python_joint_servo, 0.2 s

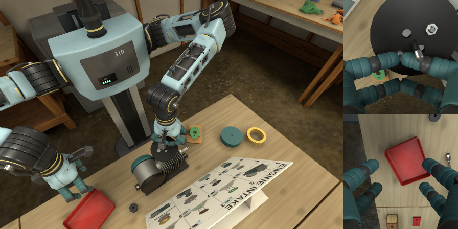R joints 127 66 -117 118 106 -89 49, 411 -264 216, 0 0 -100, 100 0 0, 54, tips 18 -35 131, 19 35 131, -19 34 131, -19 -35 131. L joints 116 22 -111 101 111 -75 119, 432 38 180, 1 0 -100, -69 -72 0, 0, tips 19 8 109, 19 -9 109, -19 -6 108, -19 5 108. Torso joints 653. Base. Camera 706 -87 723, -54 28 -79, 54 84 -7
right.servo_j([2.215, 1.144, -2.045, 2.061, 1.849, -1.554, 0.851])
right.gripper.move(0.054)
right.move_thumb(0.018, -0.035, 0.131)
right.move_index(0.019, 0.035, 0.131)
right.move_middle(-0.019, 0.034, 0.131)
right.move_ring(-0.019, -0.035, 0.131)
left.servo_j([2.018, 0.385, -1.940, 1.771, 1.942, -1.314, 2.069])
left.gripper.move(0.000)
left.move_thumb(0.019, 0.008, 0.109)
left.move_index(0.019, -0.009, 0.109)
left.move_middle(-0.019, -0.006, 0.108)
left.move_ring(-0.019, 0.005, 0.108)
torso.move(0.653)
base.move(0.000, 0.000, 0.000)

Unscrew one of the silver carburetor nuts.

right.servo_j([2.215, 1.143, -2.045, 2.061, 1.849, -1.554, 0.853])
right.move_middle(-0.019, 0.035, 0.131)
left.servo_j([2.034, 0.374, -1.957, 1.775, 1.962, -1.296, 2.325])
left.move_thumb(0.019, 0.000, 0.103)
left.move_index(0.019, 0.003, 0.100)
left.move_middle(-0.019, 0.003, 0.101)
left.move_ring(-0.019, -0.004, 0.101)
